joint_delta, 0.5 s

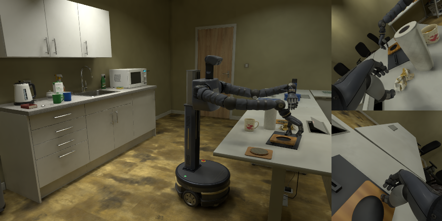R joints 82 27 -80 52 73 -53 21, 761 -199 828, -1 9 -100, 99 14 0, 18, tips 15 30 124, 22 64 125, 4 63 125, -12 64 121, -28 66 109. L joints 73 28 -34 44 93 -92 -69, 676 235 914, 6 -24 -97, -21 95 -24, 53, tips 15 -13 125, 21 -80 126, 4 -81 126, -12 -81 122, -28 -83 109. Torso joints 566. Base. Camera 884 -1873 1320, -56 80 -22, 82 57 -2

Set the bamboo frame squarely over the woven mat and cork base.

R480496501487494520493529t500485500i499513500m500515500r500514500l500513500 L500500500499500500500500t500500500i501499500m500500500r500500500l500499501 B500500500
